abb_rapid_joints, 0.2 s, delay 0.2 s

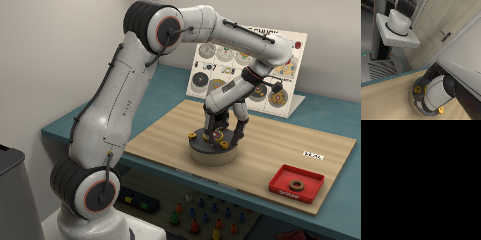R joints 18 30 88 -17 115 173, 525 -88 89, 0 1 -100, -60 80 1, 19, tips 22 39 176, 22 96 178, 10 63 92, -14 59 82, -32 59 75. Torso joints 481. Base. Camera -450 -595 776, 72 49 -49, 53 -85 -6
MoveAbsJ [18.1,29.9,88.2,-17.4,114.6,172.5], vmax, fine, tool0;
g_MoveTo 19.0;
Set_thumb [21.6,38.8,176.3];
Set_index [21.9,95.8,178.3];
Set_middle [9.6,62.6,92.0];
Set_ring [-14.2,58.9,81.8];
Set_little [-31.6,58.6,74.5];
Set_torso [481.3];
Set_base [0.0,0.0,0.0];

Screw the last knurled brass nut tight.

MoveAbsJ [17.1,30.0,87.2,-20.1,116.9,170.2], vmax, fine, tool0;
g_MoveTo 22.1;
Set_thumb [21.7,37.4,176.2];
Set_index [21.9,97.1,178.3];
Set_middle [8.9,62.5,100.4];
Set_ring [-14.1,57.3,89.8];
Set_little [-29.9,54.9,82.8];
